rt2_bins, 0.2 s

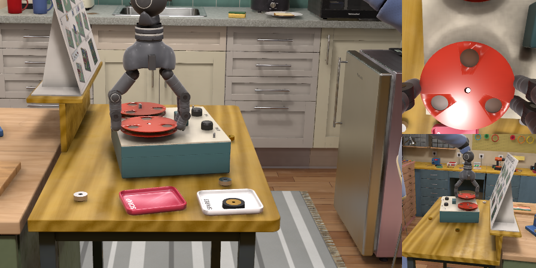R 723 81 114, -1 0 -100, -92 -38 1, 117, tips 0 -74 177, 15 66 178, -15 66 178. Base. Camera 355 1443 512, 18 -94 -29, -98 -19 2

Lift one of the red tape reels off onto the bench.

0 144 136 146 128 128 170 83 128 128 128 128 128 128 128 128 128 128 128 128
